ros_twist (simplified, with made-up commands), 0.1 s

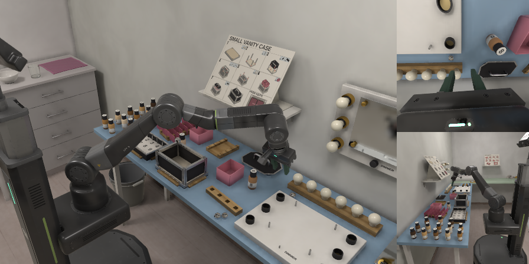R 572 -568 134, 37 4 -93, -7 100 1, 38. Base. Camera -386 -1127 908, 60 63 -50, 73 -69 0

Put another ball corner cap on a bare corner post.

twist: {linear: {x: 0.082, y: -0.123, z: -0.140}, angular: {x: 0.00, y: -0.12, z: -0.26}}
gripper: {position: 0.038}
cmd_vel: {linear: {x: 0.000, y: 0.000}, angular: {z: 0.00}}
